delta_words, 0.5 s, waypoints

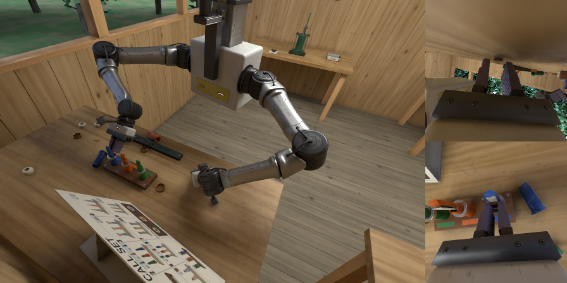R -366 599 591, -32 69 -65, -90 0 44, 11. L -13 666 534, -26 64 72, -94 0 -33, 24. Base. Camera 692, 4 67 74, 100 -6 0

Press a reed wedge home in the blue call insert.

R up 4 tipaway 0 close 11 L down 3 cw 1 B500500500
